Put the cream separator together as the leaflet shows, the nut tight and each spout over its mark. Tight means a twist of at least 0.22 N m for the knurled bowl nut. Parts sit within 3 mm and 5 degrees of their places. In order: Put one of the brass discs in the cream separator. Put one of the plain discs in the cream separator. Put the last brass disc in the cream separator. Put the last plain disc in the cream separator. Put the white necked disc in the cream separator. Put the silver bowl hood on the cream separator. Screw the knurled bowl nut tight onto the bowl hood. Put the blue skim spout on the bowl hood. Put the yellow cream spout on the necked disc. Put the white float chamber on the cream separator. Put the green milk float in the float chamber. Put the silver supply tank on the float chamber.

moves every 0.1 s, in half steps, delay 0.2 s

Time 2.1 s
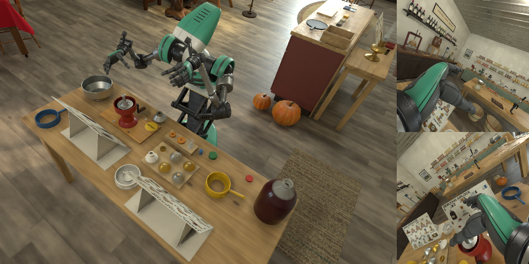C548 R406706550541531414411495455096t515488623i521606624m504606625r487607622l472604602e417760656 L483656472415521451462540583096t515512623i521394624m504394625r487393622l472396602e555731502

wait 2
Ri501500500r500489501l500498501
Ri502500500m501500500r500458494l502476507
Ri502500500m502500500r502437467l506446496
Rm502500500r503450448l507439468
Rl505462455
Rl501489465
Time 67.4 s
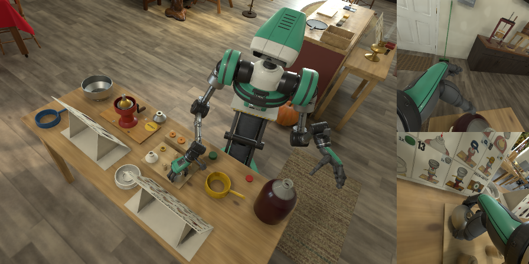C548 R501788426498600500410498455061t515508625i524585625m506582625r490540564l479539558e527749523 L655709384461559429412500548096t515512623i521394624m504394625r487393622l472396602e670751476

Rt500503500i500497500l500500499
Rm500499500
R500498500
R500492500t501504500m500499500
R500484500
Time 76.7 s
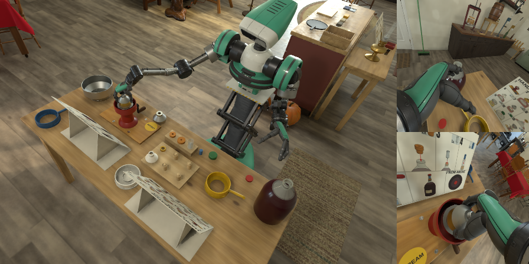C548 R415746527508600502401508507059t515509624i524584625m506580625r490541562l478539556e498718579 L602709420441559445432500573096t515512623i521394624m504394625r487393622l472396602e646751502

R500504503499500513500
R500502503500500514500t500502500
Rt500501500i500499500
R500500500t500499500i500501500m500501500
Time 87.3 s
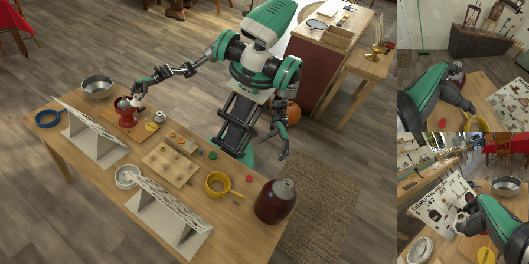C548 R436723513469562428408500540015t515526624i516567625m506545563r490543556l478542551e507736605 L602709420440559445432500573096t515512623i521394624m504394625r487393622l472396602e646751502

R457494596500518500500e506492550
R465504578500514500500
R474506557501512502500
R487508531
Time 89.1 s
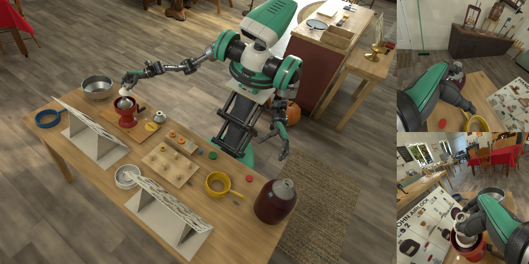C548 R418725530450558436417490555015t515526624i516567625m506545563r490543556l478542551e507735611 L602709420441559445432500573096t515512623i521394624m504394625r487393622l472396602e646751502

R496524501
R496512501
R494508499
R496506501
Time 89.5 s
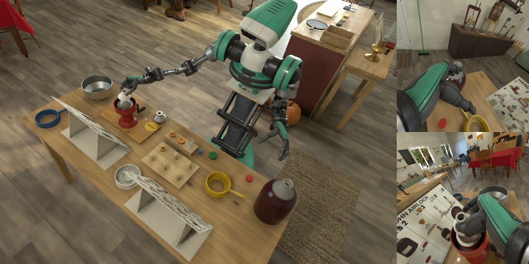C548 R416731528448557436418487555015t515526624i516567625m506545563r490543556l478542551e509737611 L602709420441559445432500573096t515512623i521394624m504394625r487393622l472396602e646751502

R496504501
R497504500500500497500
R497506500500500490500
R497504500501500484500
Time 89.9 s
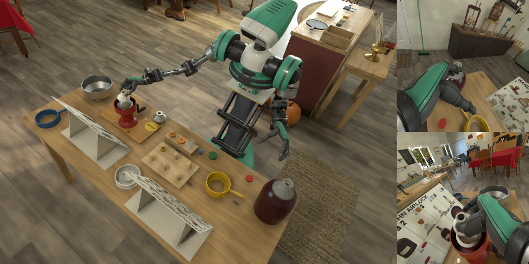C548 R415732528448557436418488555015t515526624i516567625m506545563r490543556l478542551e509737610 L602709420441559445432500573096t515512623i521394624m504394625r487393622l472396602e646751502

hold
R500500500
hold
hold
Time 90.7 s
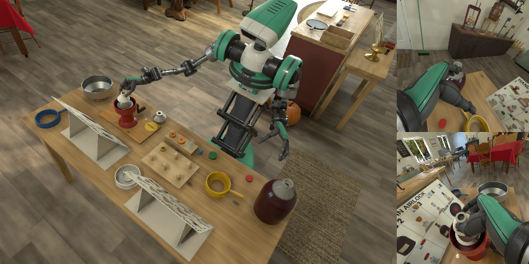C548 R415734528453561436417494555015t515526624i516567625m506545563r490543556l478542551e507736609 L602709420441559445432500573096t515512623i521394624m504394625r487393622l472396602e646751502

R500504500501500492500
R501506502
R500506500501500494500
R500510500501500494500
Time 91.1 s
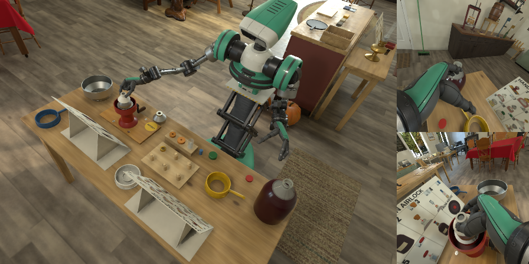C548 R415735528457564437417498555015t515526624i516567625m506545563r490543556l478542551e507735607 L602709420441559445432500573096t515512623i521394624m504394625r487393622l472396602e646751502

R501518502
R501528502
R501522502
hold
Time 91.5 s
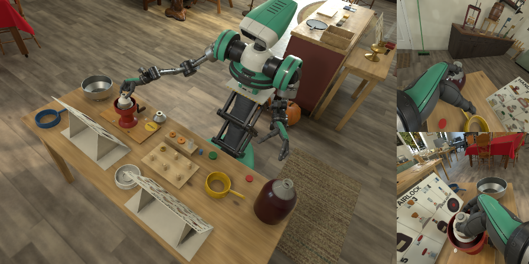C548 R415738528459566437417500555015t516526624i516568625m506545563r490543556l478542551e507735607 L602709420441559445432500573096t515512623i521394624m504394625r487393622l472396602e646751502

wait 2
Rt500505499i500495499
Rt500499500i500499500
Ri500501500
Rt500499500i500501500
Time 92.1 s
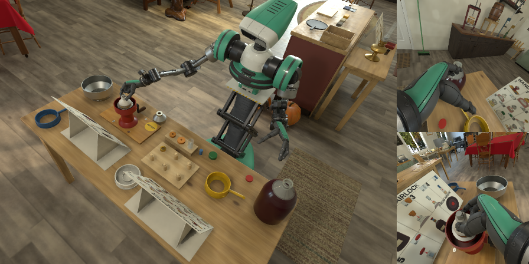C548 R415740528459566437417500555016t516526624i516568625m506545563r490543556l478542551e508736607 L602709420441559445432500573096t515512623i521394624m504394625r487393622l472396602e646751502

Rt500498500i500502500
Rt500497500i500503500
Rt500493500i500506500m500499504r500498504l500499503
Rm500498507r500499503
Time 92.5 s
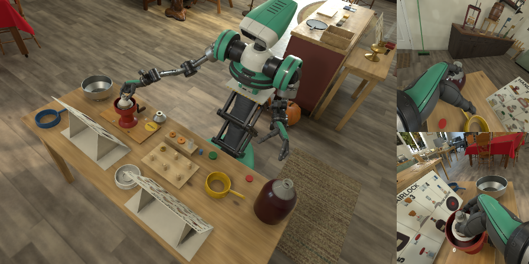C548 R415740528459566437417500555019t516524624i516570626m506545563r490543556l478542551e508736607 L602709420441559445432500573096t515512623i521394624m504394625r487393622l472396602e646751502

Rm500498507r500498507l501498506
Rm500500506r500500504
R500488500m500500504r500500504l500500503
R500464500m500500503r500500502l500500502e486486498
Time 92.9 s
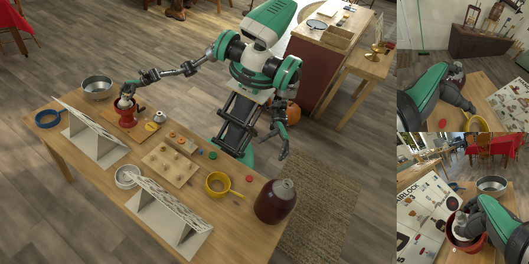C548 R415740528459566437417500555027t516518624i515576626m506543570r490541561l478540556e508736607 L602709420441559445432500573096t515512623i521394624m504394625r487393622l472396602e646751502

R498446501t499500500m500500502r500500502e481480497
R500444500
R502460499r500499501l501500501
R500478500r500499501
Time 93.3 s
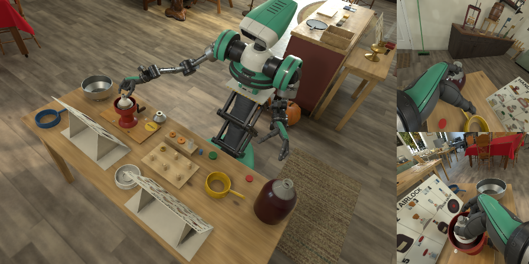C548 R415733528459566437417500555028t515517624i515576626m506543574r490541564l478539558e506734607 L602709420441559445432500573096t515512623i521394624m504394625r487393622l472396602e646751502

hold
Rr500500501
Rr500500501
Rt500499500i500502500m500500501
Rt500493501i501509501m499501511
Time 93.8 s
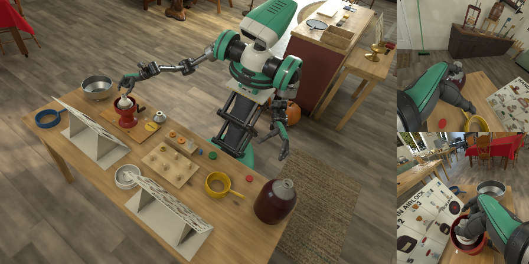C548 R415729528459566437417500555028t515517624i515576626m506543574r490541566l479539559e504733606 L602709420441559445432500573096t515512623i521394624m504394625r487393622l472396602e646751502

Rt500483501i504519501m499510532
Rt501477500i505522500m499538546
Rt501478498i506519498m500559537
Rm501551517
Rt500494498i503505498m501525501
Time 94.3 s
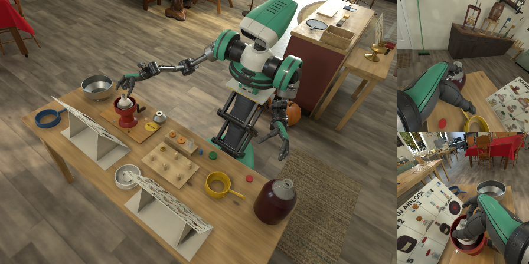C548 R415729528459566437417500555059t515501626i519595627m505554608r490540566l479539559e504733606 L602709420441559445432500573096t515512623i521394624m504394625r487393622l472396602e646751502

Rm501509499
hold
hold
hold
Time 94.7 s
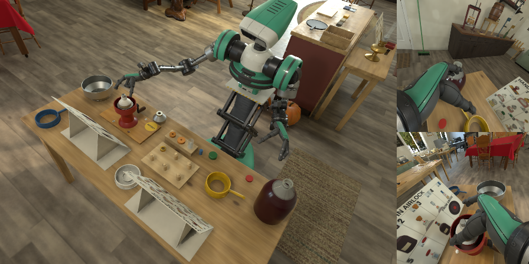C548 R415729528459566437417500555096t516488623i523603625m506604625r490540566l479539559e504733606 L602709420441559445432500573096t515512623i521394624m504394625r487393622l472396602e646751502

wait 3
R512486499508496497500t500510502i500498500m500495501
R524476500515490497500t500516502i500492500m500489501
R540472501524482496500t500516501i501492499m500488500
R549480504528478495500t499512500m500489500
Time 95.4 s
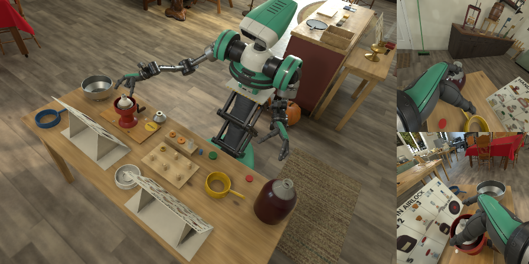C548 R416729528460568438416500554096t515490623i523600626m506605625r490540566l479539559e504732606 L602709420441559445432500573096t515512623i521394624m504394625r487393622l472396602e646751502

R553486507530476494500t499509500i500493499m500489500
R555496505531476493500i500490500m500489500
R555510505533476494500t500507500i500497501m500499500r500500499
R556524507533474494500t500501500i500499500m500499500r500499500
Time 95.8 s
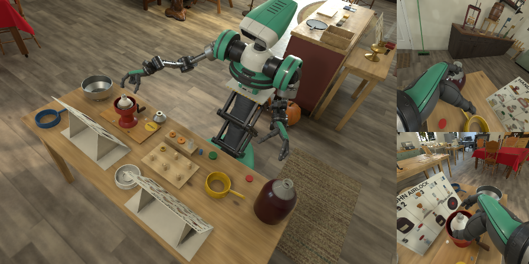C548 R425725529470579447409494542067t515508625i524591625m506590626r490540566l479539559e502729610 L602709420441559445432500573096t515512623i521394624m504394625r487393622l472396602e646751502

R557540511531474493500t500499500i500499500m500499500e501490536
R556550514529474492500t501502499i500496499m500495499r500500499l500500499
R558562516529472492500t500500499i500499500m500498500r500501500l500499500
R559570515529472492500t500501500i500499500m500499500
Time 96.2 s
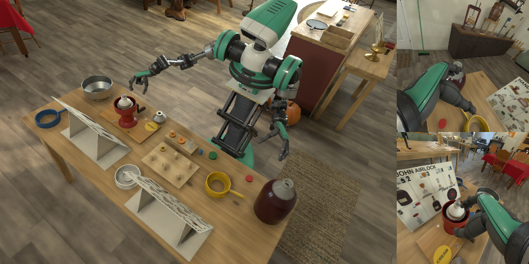C548 R437730531482591462403491523059t515512625i524585626m506585626r490540566l479539559e501727615 L602709420441559445432500573096t515512623i521394624m504394625r487393622l472396602e646751502

R559578518530472494500t500498500i500499500m500499500r500500501l500500501
R559584518530472494500i500498500m500499500
R557588519529474492500t500499500
R554586518526476492500e511498526
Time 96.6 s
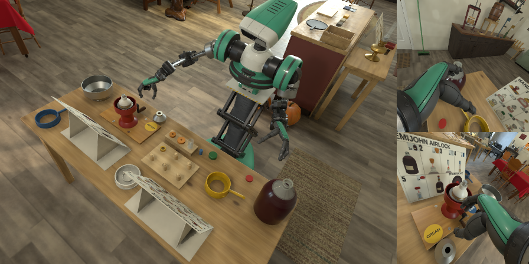C548 R449744535492597479400492503055t515513624i524583625m506583625r490540566l478539559e504727623 L602709420441559445432500573096t515512623i521394624m504394625r487393622l472396602e646751502

R545574515523480494500e507496520
R534554510517484496500
R518528505
R507510503502496499500
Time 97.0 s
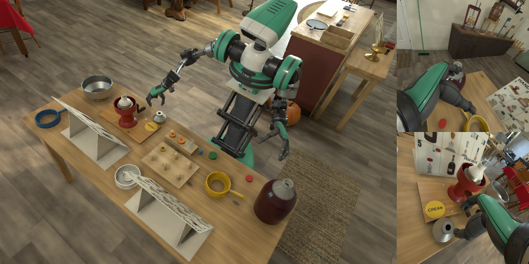C548 R461761540499600497401499485056t515511624i524582625m506582625r490540566l478539560e506727628 L602709420441559445432500573096t515512623i521394624m504394625r487393622l472396602e646751502

R500500500
hold
hold
hold
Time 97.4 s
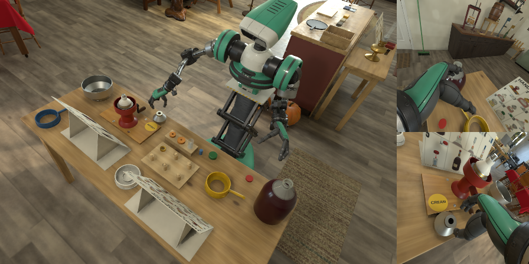C548 R463765540500600500402500480056t515511624i524582625m506582625r490540566l478539560e507727629 L602709420441559445432500573096t515512623i521394624m504394625r487393622l472396602e646751502

hold
R502520496
R503540493502500499500
R504552492
R503550493
R500546497
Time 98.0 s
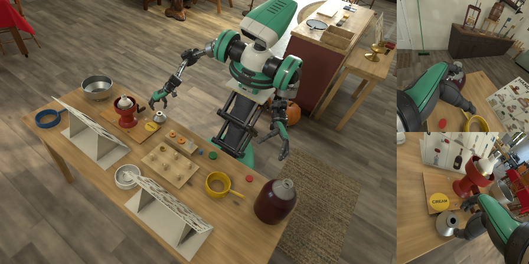C548 R463769540501600500402501480056t515512624i524582625m506582625r490540566l478539560e507728628 L602709420441559445432500573096t515512623i521394624m504394625r487393622l472396602e646751502

R500538500
R500524500
hold
hold
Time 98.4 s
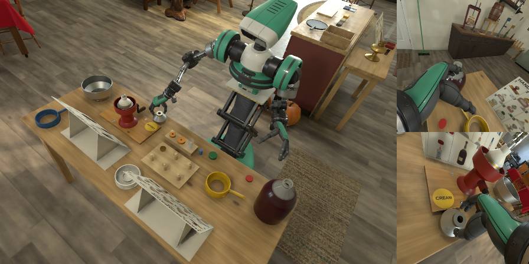C548 R463778539501600501402501480056t515512624i524582625m506582625r490540566l478539560e509731627 L602709420441559445432500573096t515512623i521394624m504394625r487393622l472396602e646751502

Rt500503500i500497500m500497500
Rt500509500i500492500m500491500
Rt500512500i500488500m500488500
Rt500504500i500496500m500496500
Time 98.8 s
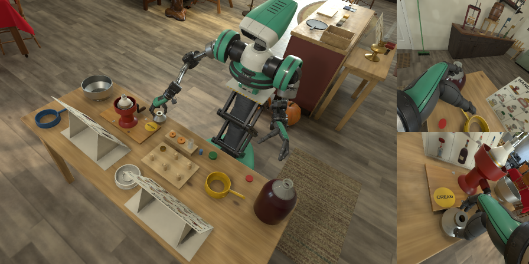C548 R464780539501600501402501480052t515513624i524580625m506580625r490540566l478539560e510732627 L602709420441559445432500573096t515512623i521394624m504394625r487393622l472396602e646751502

Rt500503499i500499499m500499499r500500499l501500499
Rt500506499i499499500m500499499r500500497l501500497
Rt501507499i499498500m500498499
Rt501509499i500496500m500495499r500500497l501500497
Rt500507499r500500497l501500497
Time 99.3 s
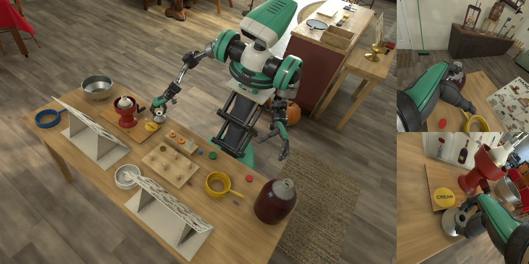C548 R464780539501600501402501480038t515521624i523573625m506574625r490540564l479539558e510732627 L602709420441559445432500573096t515512623i521394624m504394625r487393622l472396602e646751502

Rr500500497
Rr500500497l500500498
R500496500r500501497l500500498
R500480500
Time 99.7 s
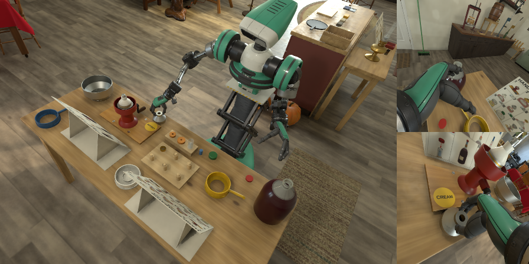C548 R464780539501600501402501480036t515521624i524572625m506573625r490540561l479539555e510732627 L602709420441559445432500573096t515512623i521394624m504394625r487393622l472396602e646751502

R500458500
R497438500t501508499i499497499r500501498l500501499
R492428499
R479418498t501509499i499496499m500495499l500501499
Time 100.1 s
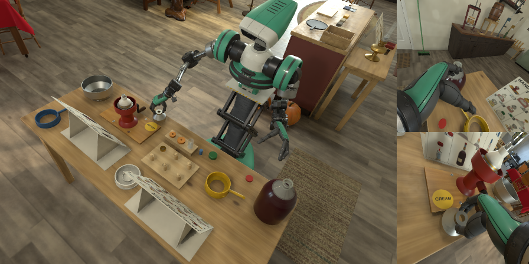C548 R463773539501600501402501481036t515521624i524572625m506573625r490541558l479539553e508730627 L602709420441559445432500573096t515512623i521394624m504394625r487393622l472396602e646751502

R466408497t501510498m500494498r499501499l500501499e469472483
R458400495i500495499e467468477
R455398495r500501499l500501499
R453396496t500510498r500501499
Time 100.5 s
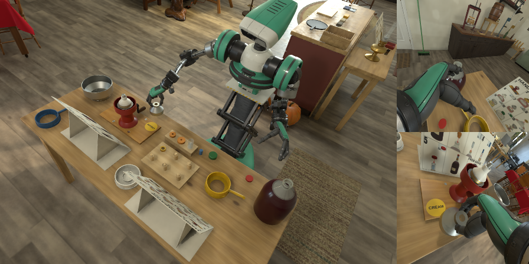C548 R458757538501600501402501480036t515522624i523572625m506573625r490542557l478541552e505727625 L602709420441559445432500573096t515512623i521394624m504394625r487393622l472396602e646751502

R455398495
R452398494
R449402494
R445404495
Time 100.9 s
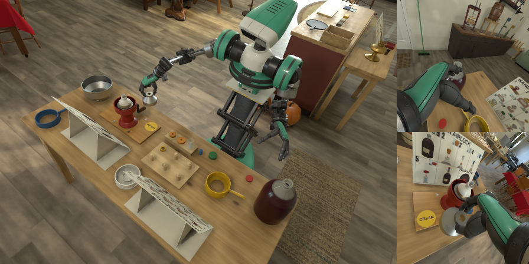C548 R449736537501600501402501480036t515522624i524571625m506573625r490543556l478542551e498721619 L602709420441559445432500573096t515512623i521394624m504394625r487393622l472396602e646751503

R438410495
R426420496
R415436494
R406464495
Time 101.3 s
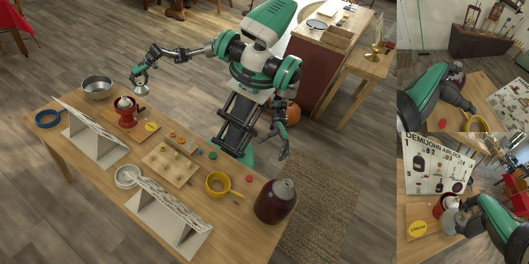C548 R437718536501600501402501480036t515522624i524571625m506573625r490543556l478542551e493713609 L602709420441559445432500573096t515512623i521394624m504394625r487393622l472396602e646751503

R403490494
R420510497498500504500
R443518499
R470514499
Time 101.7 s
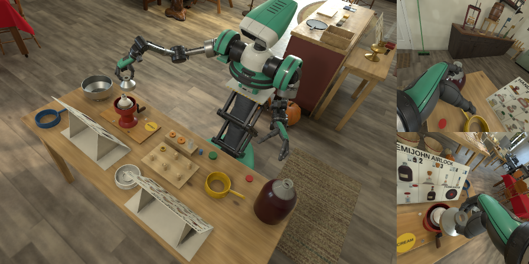C548 R418711535502600501402502480036t515522624i524571625m506573625r490543556l478542551e489705598 L602709420441559445432500573096t515512623i521394624m504394625r487393622l472396602e646751503

hold
hold
hold
hold
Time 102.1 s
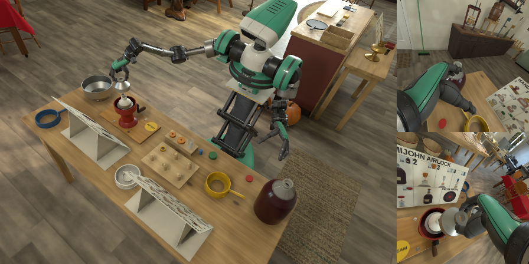C548 R412714535500600500402500480036t515522624i524571625m506573625r490543556l478542551e489704595 L602709420441559445432500573096t515512623i521394624m504394625r487393622l472396602e646751503

hold
hold
R508512480504500502500
R516526460509500506500
R517542454509500506500
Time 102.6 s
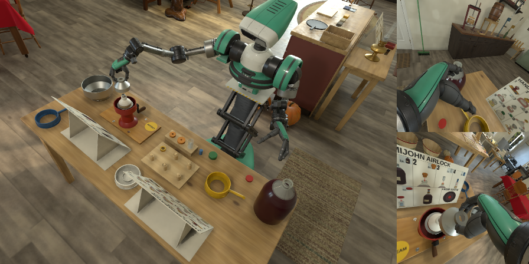C548 R412714535500600500402500480036t515522624i524571625m506573625r490543556l478542551e489704595 L602709420441559445432500573096t515512623i521394624m504394625r487393622l472396602e646751503

R511550468508500504500
R506556484
R504554495
R503550500
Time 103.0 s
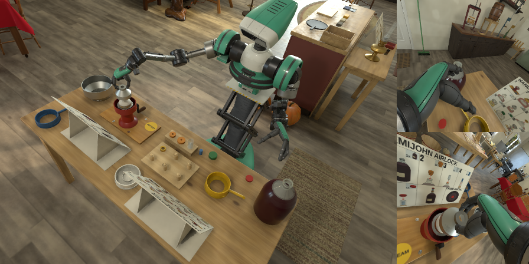C548 R415723527497600506402498480035t515522624i524571625m506573625r490543556l478542551e490707591 L602709420441559445432500573096t515512623i521394624m504394625r487393622l472396602e646751503

R501544502
R498528501
R497514502
R495504503
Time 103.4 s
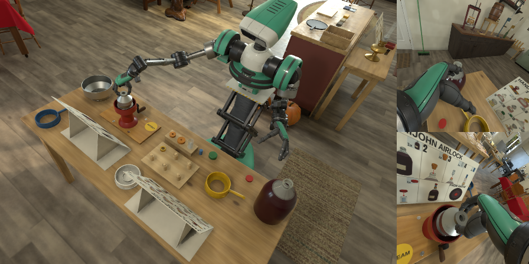C548 R415733527497600506402498480035t515522624i524571625m506573625r490543556l478542551e492711593 L602709420441559445432500573096t515512623i521394624m504394625r487393622l472396602e646751503

R496504505
R498504504
R498504501
R498506501499500498500
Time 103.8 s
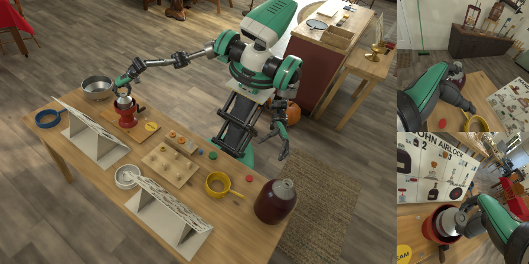C548 R414735528497600506402498480035t515522624i524571625m506573625r490543556l478542551e492712593 L602709420441559445432500573096t515512623i521394624m504394625r487393622l472396602e646751503

R498508501498500497500
R500508503497500495500
R501508502497500495500
R500510500
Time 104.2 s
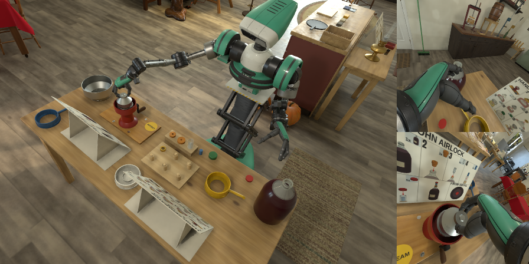C548 R414736528498600505402499480035t515522624i524571625m506573625r490543556l478542551e492712593 L602709420441559445432500573096t515512623i521394624m504394625r487393622l472396602e646751503

R500510500499500498500
R500506500
R501502502
hold
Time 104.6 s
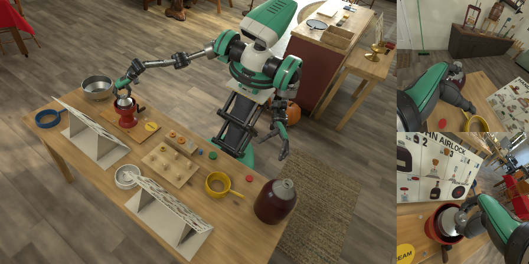C548 R414738528500600504402501480036t515521624i524571625m506573625r490543556l478542551e492713593 L602709420441559445432500573096t515512623i521394624m504394625r487393622l472396602e646751503

hold
Rt501508499i499497500m500496500
Rt500503500i500499500m500499500
Rt500499500i500501500m500501500
Rt500499500i500501500m500501500
Rt500498500i500502500m500502500
R500502500t500498500i500502500m500503500
Rt500494500i500506500m500506500r500499501l500499501
Rt500494500i500508500r500499502
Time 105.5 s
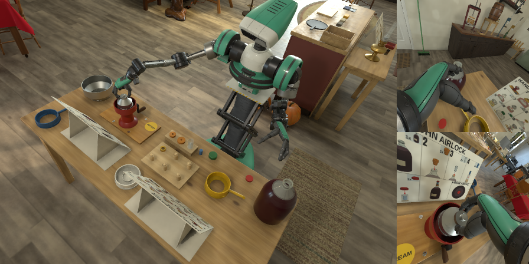C548 R414738528500600504402501480040t515519624i524574625m506575625r490543556l478542551e492713593 L602709420441559445432500573096t515512623i521394624m504394625r487393622l472396602e646751503

Rt500495500r500498506l501498505
R500498500i499502500r500499504l501499504
R500494500m500501500l501498504
R500474500r500498503l500500504
